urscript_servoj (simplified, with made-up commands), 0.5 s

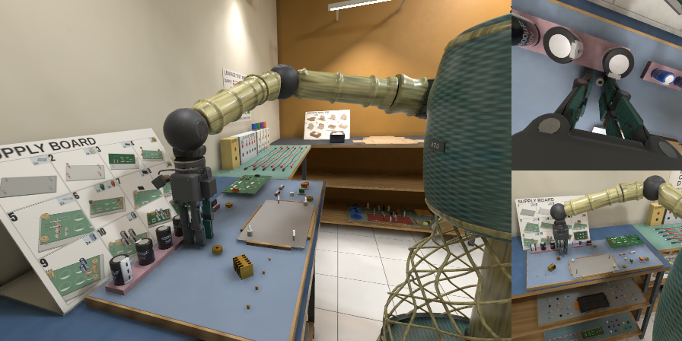R joints 101 6 69 77 -74 -74 82, 799 169 39, 0 0 -100, -26 -97 0, 21. Torso joints 557. Base. Camera 627 648 300, 7 -97 -24, -100 -6 -5
servoj([1.7678, 0.1074, 1.2088, 1.3487, -1.2984, -1.2925, 1.4284])
rq_move(207)
set_torso([0.557])
set_base([0.000, 0.000, 0.0000])

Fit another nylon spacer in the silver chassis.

servoj([1.7673, 0.1065, 1.2087, 1.3478, -1.2979, -1.2923, 1.4283])
rq_move(255)
